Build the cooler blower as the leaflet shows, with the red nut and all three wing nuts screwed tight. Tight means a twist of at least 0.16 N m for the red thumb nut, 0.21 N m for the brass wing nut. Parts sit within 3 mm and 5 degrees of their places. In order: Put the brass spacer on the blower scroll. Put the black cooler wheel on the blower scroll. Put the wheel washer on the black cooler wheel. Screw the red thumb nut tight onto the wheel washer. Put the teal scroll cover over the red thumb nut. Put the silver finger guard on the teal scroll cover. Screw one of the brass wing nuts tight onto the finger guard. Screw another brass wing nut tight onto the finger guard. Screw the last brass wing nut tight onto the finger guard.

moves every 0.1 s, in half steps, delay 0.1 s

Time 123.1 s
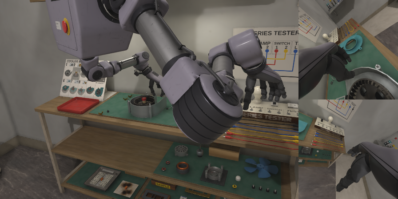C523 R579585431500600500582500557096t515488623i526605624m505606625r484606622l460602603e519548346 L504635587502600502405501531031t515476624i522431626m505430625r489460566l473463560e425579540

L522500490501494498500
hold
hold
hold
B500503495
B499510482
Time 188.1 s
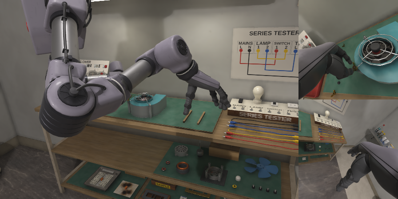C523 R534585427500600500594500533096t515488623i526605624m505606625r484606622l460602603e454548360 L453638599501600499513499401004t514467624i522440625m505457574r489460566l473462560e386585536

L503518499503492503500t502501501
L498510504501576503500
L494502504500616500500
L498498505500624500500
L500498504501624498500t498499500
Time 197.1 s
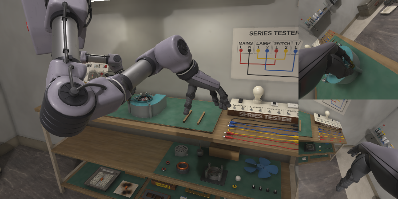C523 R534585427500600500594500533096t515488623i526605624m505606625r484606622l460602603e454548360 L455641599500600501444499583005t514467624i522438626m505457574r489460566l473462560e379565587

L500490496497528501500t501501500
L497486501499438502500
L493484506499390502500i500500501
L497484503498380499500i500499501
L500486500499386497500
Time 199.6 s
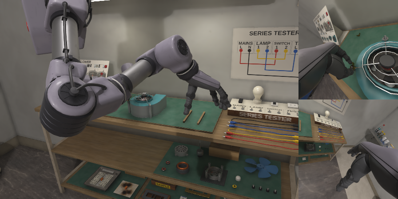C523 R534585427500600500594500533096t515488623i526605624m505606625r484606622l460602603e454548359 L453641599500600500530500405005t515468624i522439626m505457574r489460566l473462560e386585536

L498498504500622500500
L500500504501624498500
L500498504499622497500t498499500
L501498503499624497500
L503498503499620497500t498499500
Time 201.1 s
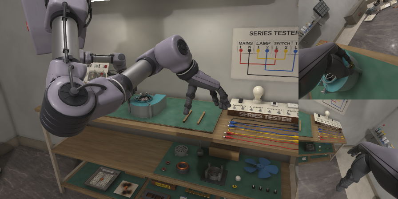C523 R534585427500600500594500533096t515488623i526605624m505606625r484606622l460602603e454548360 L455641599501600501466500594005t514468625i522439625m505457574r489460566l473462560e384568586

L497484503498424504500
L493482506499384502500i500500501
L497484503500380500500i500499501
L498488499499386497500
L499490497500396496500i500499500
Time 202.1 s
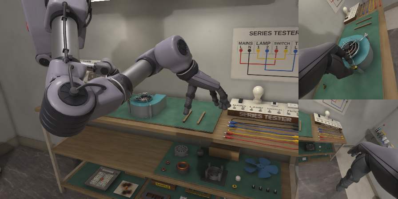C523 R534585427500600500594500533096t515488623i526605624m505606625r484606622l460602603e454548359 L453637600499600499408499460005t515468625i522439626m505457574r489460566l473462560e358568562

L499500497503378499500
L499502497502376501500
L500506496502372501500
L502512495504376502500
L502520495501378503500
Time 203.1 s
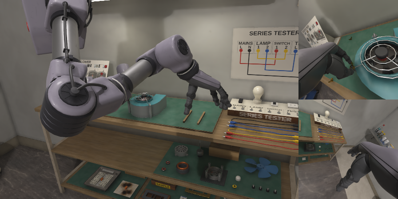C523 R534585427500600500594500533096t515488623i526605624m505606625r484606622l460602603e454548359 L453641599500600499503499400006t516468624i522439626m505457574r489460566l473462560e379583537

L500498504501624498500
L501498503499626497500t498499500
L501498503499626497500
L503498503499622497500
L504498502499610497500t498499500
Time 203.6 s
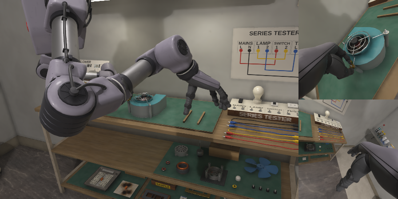C523 R534585427500600500594500534096t515488623i526605624m505606625r484606622l460602603e454548359 L454641599499600500412499453006t516468625i522438626m505457574r489460566l473462560e359569562

L504498502498604499500i500502499
L504498500498604499500
L504496500498604499500
L503496497498608499500i500503499
L504498495497616501500
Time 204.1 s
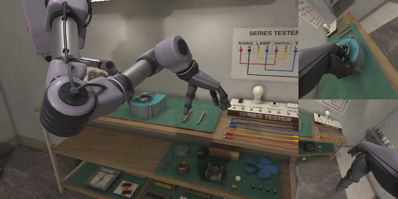C523 R534585427500600500594500533096t515488623i526605624m505606625r484606622l460602603e454548359 L454641600499600502410499543006t514468625i522438626m505457574r489460566l473462560e367560586

L502498495497624501500i500504499
L501498494496628500500
L500494496496572500500t501500499i500504499
L500486500497478501500t501500500
L494484504501406503500i500502500
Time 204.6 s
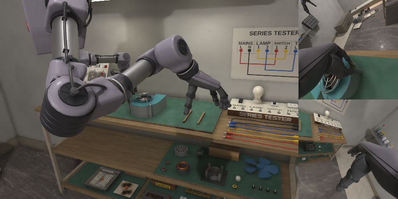C523 R534585427500600500594500533096t515488623i526605624m505606625r484606622l460602603e454548359 L455641599501600500470500595005t515468624i522441625m505457574r489460566l473462560e382566587

L494482504499380502500i500500501
L498484499498382499500
L500488500499392497500i500499500
L501492498500400496500
L499494497502400496500i500499500
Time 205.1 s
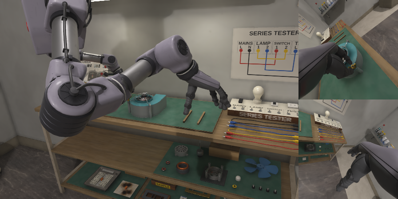C523 R534585427500600500594500533096t515488623i526605624m505606625r484606622l460602603e454548359 L454637600498600500404498528004t515467625i522441626m505457574r489460566l473462560e360557584

L500496496502398496500i500499500
L500498496502392496500
L499500497503386499500
L499500497503378499500
L499500497503374499500
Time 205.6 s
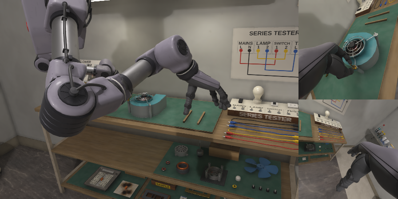C523 R534585427500600500594500533096t515488623i526605624m505606625r484606622l460602603e454548360 L453637600499600499422499438005t515467625i522439626m505457574r489460566l473462560e361573553

L500502496502374501500
L502508496502378501500
L502514496502376501500
L502522495501376503500
L504520495501406503500
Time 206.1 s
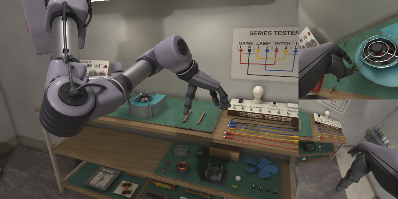C523 R534585427500600500594500533096t515488623i526605624m505606625r484606622l460602603e454548360 L452638599501600499522499402004t513467624i522439626m505457574r489460566l473462560e388585536

L504518495501454503500t504501501
Lt504500500
Lt501500500
hold
Lt499500500
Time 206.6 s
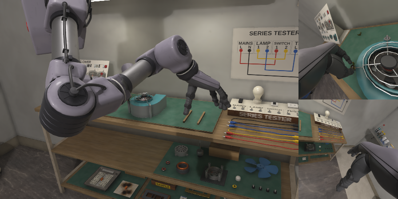C523 R534585427500600500594500533096t515488623i526605624m505606625r484606622l460602603e454548359 L453641598500600500551500414005t516468625i522439626m505457574r489460566l473462560e394587536

L500500500500510500500t499497500i500502500
L499502502500548500500t500495499i500504499
L498502504500588500500t501487496i499512496m500500497r500500498l500500498
L496500505500608500500t502480492i499518492r500500497l500500497
L498498505500610500500t500488496i499509496m500500497r500500497
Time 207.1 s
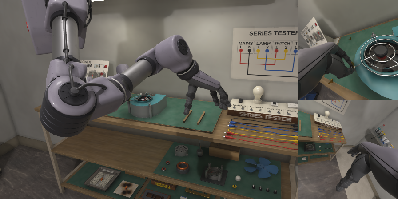C523 R534585427500600500594500533096t515488623i526605624m505606625r484606622l460602603e454548359 L453641599500600499501499400000t516464624i521447623m505457572r489460564l473462558e381584536

L498500504500610500500t501489496i500506497m500500497r500500497l500500498
L498500504501612498500t501487496i499508497m500500497r500500497l500500498
L501500503501612498500t501488496m500500497r500500497l500500498
L501500503500610500500t500486495i499510496m500500497r500500497l500500498
L501500503498610499500t500488496i499509496m500500497r500499497l500499498
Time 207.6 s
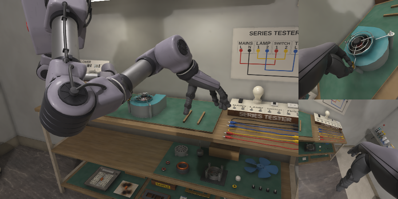C523 R534585427500600500594500534096t515488623i526605624m505606625r484606622l460602603e454548359 L454641600499600501417500444000t516463624i521446624m505456567r489460559l473462555e361573555

L502500501498606499500t500491497i500506498m500500497l500499498
L501502498498604499500t499493497i500504498m500500497r500499498l500499498
L501502498499602502500t497494498i500503499m500499498r500499499l500499498
L501502498497568501500m500499498r500499499
L500502496498528499500t495490497i499507498m500499499r500499499l500499499
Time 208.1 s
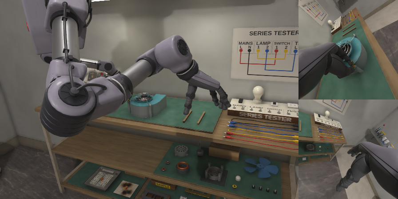C523 R534585427500600500594500533096t515488623i526605624m505606625r484606622l460602603e454548360 L455641600500600501403500524000t520465624i521445624m505456563r488458556l472461551e362560581

Lt494488496i499508497
hold
L498502495499506502500t494491497i500505498
L499502497499530502500t494492497i500504498
L499502497499554502500t493493497i500503498
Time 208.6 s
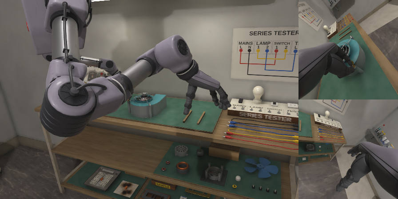C523 R534585427500600500594500533096t515488623i526605624m505606625r484606622l460602603e454548359 L455641600500600501406500534000t519465624i521445624m505455563r488458556l472460551e363559584

L499502497499546502500i500504498
L499502497t493490496i500508497
Lt493484494i499514495
Lt494478491i499518491
L497502497499504502500t494479492i499517492
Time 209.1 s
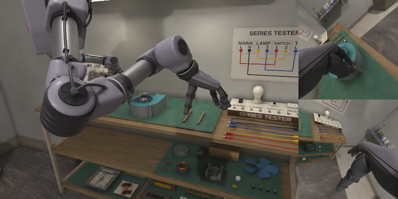C523 R534585427500600500594500533096t515488623i526605624m505606625r484606622l460602603e454548359 L455641600500600500414500551000t520464624i521445624m505455563r488458556l472460551e367559587

L497502497499524502500t493482493i499515493
L499502497500546500500t493483494i499514494
L497502497500540500500t492485494i499512495
Lt491487495i499510496
L497502497t491489496i500509497
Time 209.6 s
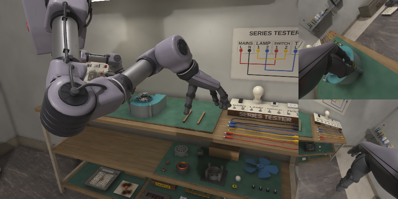C523 R534585427500600500594500533096t515488623i526605624m505606625r484606622l460602603e454548360 L455641600501600500428501569000t520464624i521444624m505455563r488458556l472460551e371561588

Lt491490496i500508497
Lt495493498i500506498
L496502498499494502500t497497499i500502499
L496502498499484502500t500499500i500499500
L496500498501468503500t499500500
L496500498501456503500t499501500i500498500
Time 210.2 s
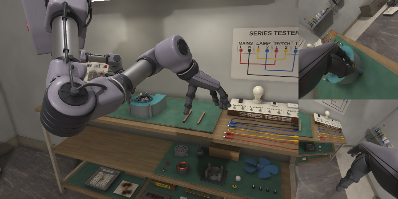C523 R534585427500600500594500533096t515488623i526605624m505606625r484606622l460602603e454548359 L455641600500600500422500563000t520465624i521444624m505455563r488458556l472460551e369560588

L498500499500454500500t499502500i500498500
L498496499500458500500t500503500i500496500
L499476502500472500500t499507500i501491501m500501503r500501502l500501502
L500458509501486498500t498510500i502486501m500501507r500501505l500501504
L498464539501482498500t497512500i501487501m500502507r500501505l501502505
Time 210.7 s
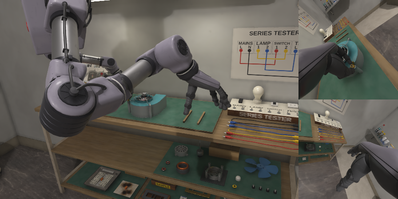C523 R534585427500600500594500533096t515488623i526605624m505606625r484606622l460602603e454548359 L454638600499600500406499535009t519470624i522437625m505456565r488458557l472461552e362555588

L493484569500470500500m500500506r500501506l500501505
L491500594500460500500t498505500i500498500m500500505r500501505l500501504
L491510603500458500500r500501504l500500503
L491516605501456498500
L491520605501456498500r500500501
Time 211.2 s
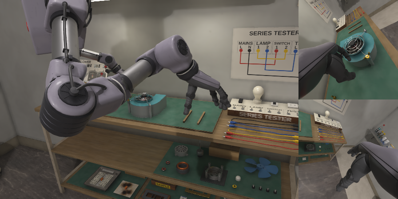C523 R534585427500600500594500533096t515488623i526605624m505606625r484606622l460602603e454548359 L453635621499600499400500506024t516481624i523427625m505457574r489460565l473462559e364548595

L489524604502456501500
L489526604502456501500
L490528603502454501500
L491532603502456501500
L491534599502458501500
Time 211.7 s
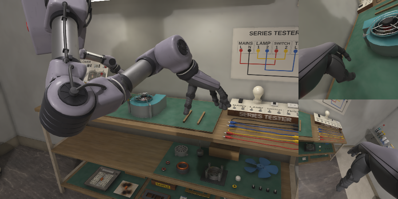C523 R534585427500600500594500533096t515488623i526605624m505606625r484606622l460602603e454548360 L450642648500600499406499467024t515481624i523427625m505457574r489460566l473462559e374556594

L491538594503460499500
L493534569502470501500
L497530542502482501500
L500520520502490501500
L500510504
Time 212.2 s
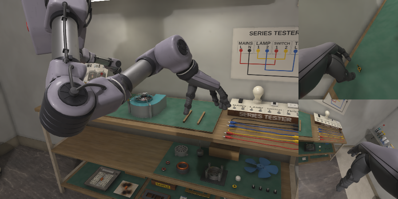C523 R534585427500600500594500533096t515488623i526605624m505606625r484606622l460602603e454548360 L448650666500600499418500443024t515481624i523427625m505457574r489460566l473462559e389563594

hold
hold
hold
L503514493
L506526487500502500500
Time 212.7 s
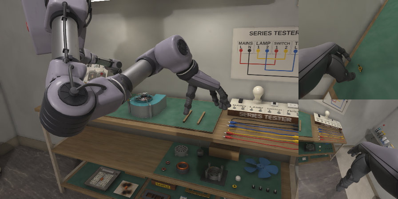C523 R534585427500600500594500533096t515488623i526605624m505606625r484606622l460602603e454548359 L449650666500600500418500442024t515481624i523427625m505457574r489460566l473462559e390564593

L509536484
L508538488502502501500
L503534493
L502526496
L500518500
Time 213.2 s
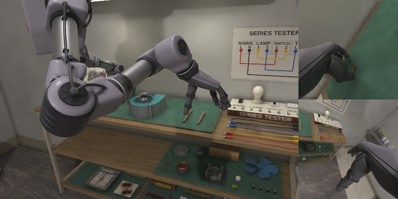C523 R534585427500600500594500533096t515488623i526605624m505606625r484606622l460602603e454548360 L450659663500600500418500443024t515481624i523427625m505457574r489460566l473462559e397567591

L500514500
hold
hold
hold
Lt500496500i500503500
Lt499493500i499506500
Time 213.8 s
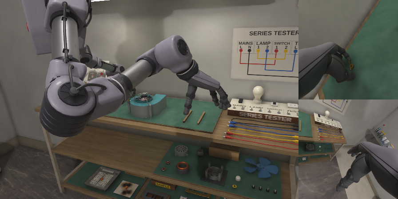C523 R534585427500600500594500533096t515488623i526605624m505606625r484606622l460602603e454548359 L450662663500600500418500443024t515481624i523427625m505457574r489460566l473462559e399567591

Lt499495500
Lt500496500i500504500
Lt500496500i499504500
Lt500499500i500499500
Lt501497499i500504499
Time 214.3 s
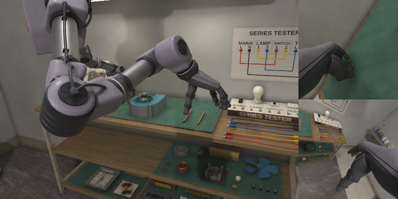C523 R534585427500600500594500533096t515488623i526605624m505606625r484606622l460602603e454548359 L450662663500600500418500443015t515474625i522433626m505457574r489460566l473462559e399567591

Lt501493498i499508498m500500498r500500498l500500498
Lt501489497i499512497m500500497r500500497
Li499510497m500500497r500500497l500500497
Lt501489498i499511497m500500497r500500497
Lm500500497r500500497l500500498
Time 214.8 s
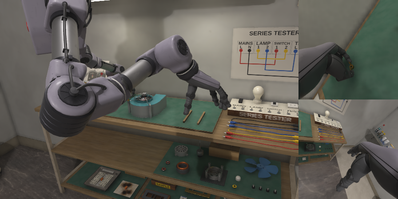C523 R534585427500600500594500533096t515488623i526605624m505606625r484606622l460602603e454548359 L450662663500600500418500443013t514473624i522434625m505457571r489460563l473462557e399567591

Lt502489498m500500497r500500497l500500498
Lm500500497r500499497l500500498
hold
L500492500t503489497m500500497r500499498l500499498
L501474498500498500500
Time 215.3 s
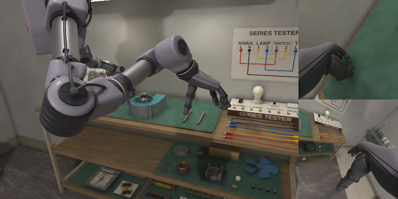C523 R534585427500600500594500533096t515488623i526605624m505606625r484606622l460602603e454548359 L450661663500600500418500443013t514473624i522434625m505457566r488459558l473462554e399567591

L503458488500494500500m500499498r500499498l500499498
L512444468500488500500
L521434448500480500500
L527430435500474500500m500499499r500499499l500499499
L530432432501472498500
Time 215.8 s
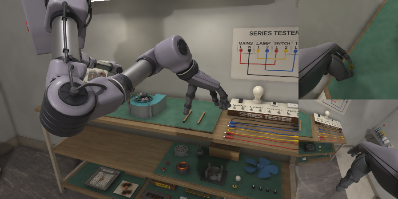C523 R534585427500600500594500533096t515488623i526605624m505606625r484606622l460602603e454548359 L453648656499600501424500435013t514473624i522434625m505456564r488458556l472461552e381566587

L531434431501472498500
L529436430498472499500
L528440432498472499500
L525448439500474500500
L520462454499482502500
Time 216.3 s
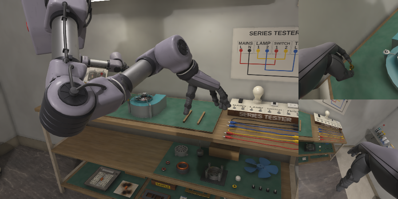C523 R534585427500600500594500533096t515488623i526605624m505606625r484606622l460602603e454548359 L460631638500600501443501418014t514473624i522434625m505455563r488457555l472460551e374568581

L513478471497488501500
L505490489
hold
L500500500
hold
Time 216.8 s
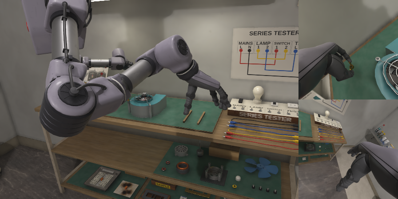C523 R534585427500600500594500533096t515488623i526605624m505606625r484606622l460602603e454548359 L462627633499600500449500414014t514473624i522434625m505455563r488457555l472460551e375570579

B500497500
B500485500
B499469500
B499454500
B498448500
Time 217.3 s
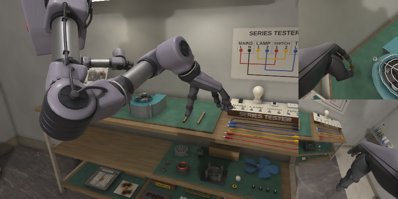C523 R536585419500600500594500533096t515488623i526605624m505606625r484606622l460602603e458548349 L465627625499600500449500414014t514473624i522434625m505455563r488457555l472460551e378570568

B498452500
B499462500
B500479499
hold
hold
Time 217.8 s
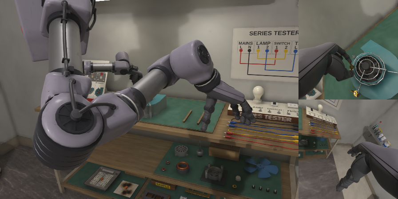C523 R543585400500600500594500533096t515488623i526605624m505606625r484606622l460602603e463548333 L472627606499600500449500414014t514473624i522434625m505455563r488457555l472460551e384570553

hold
hold
hold
hold
L506494487500494500500
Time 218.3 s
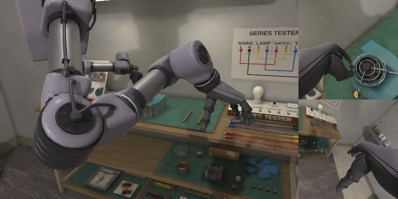C523 R542585401500600500594500533096t515488623i526605624m505606625r484606622l460602603e462548334 L471627607499600500449500414014t514473624i522434625m505455563r488457555l472460551e383570553

L512490468500488500500t503490498
L523492443500478500500
L531498426500470500500
L536504413500466500500
L536512413500464500500
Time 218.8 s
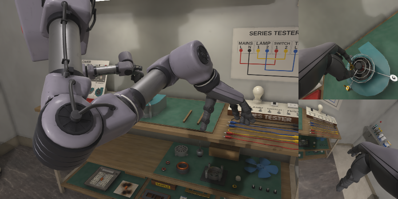C523 R542585401500600500594500533096t515488623i526605624m505606625r484606622l460602603e462548334 L476625595500600500465500406014t515473624i522434625m505455563r488457555l472460551e394581535

L535520417500466500500
L531528424500470500500
L521532448499480502500
L510530474499490502500
L503518493500496500500
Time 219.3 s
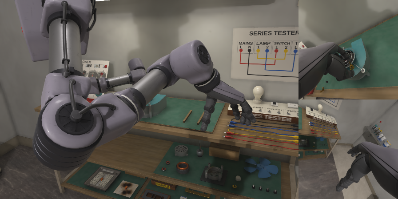C523 R542585401500600500594500533096t515488623i526605624m505606625r484606622l460602603e462548334 L483632576499600500489500401014t515473624i522434625m505455563r488457555l472460551e408587513

hold
hold
hold
hold
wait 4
L508506497
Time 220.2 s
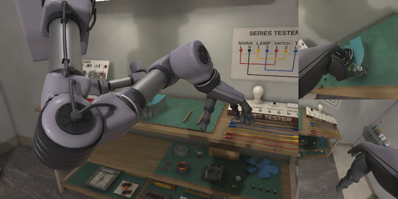C523 R542585401500600500594500533096t515488623i526605624m505606625r484606622l460602603e462548334 L483633576500600500490500400014t515473624i522434625m505455563r488457555l472460551e409587513

L515512496
L518516495
L513516495
L508516497
L503514499
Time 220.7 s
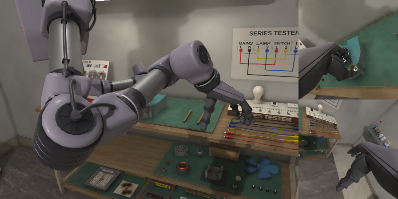C523 R542585401500600500594500533096t515488623i526605624m505606625r484606622l460602603e462548334 L487637575499600500490500400014t515473624i522434625m505455563r488457555l472460551e412587512

L500512500
L500512500t501489498
L500512500
L500510500
L500506500
